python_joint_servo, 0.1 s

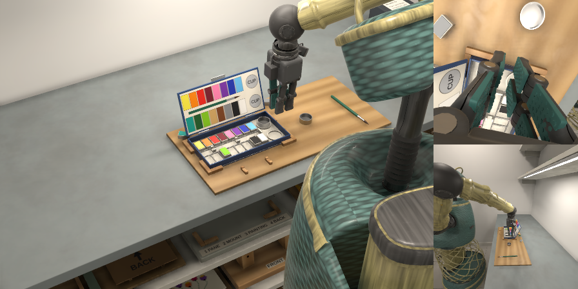R joints 132 24 54 114 -58 -63 -36, 625 -3 846, 1 0 -100, -96 -27 -1, 14. Torso joints 416. Camera -638 466 1827, 75 -18 -64, -23 -97 -1
arm.servo_j([2.311, 0.414, 0.938, 1.994, -1.017, -1.098, -0.622])
arm.gripper.move(0.014)
torso.move(0.416)

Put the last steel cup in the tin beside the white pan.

arm.servo_j([2.318, 0.484, 0.901, 2.022, -1.048, -1.105, -0.661])
arm.gripper.move(0.044)
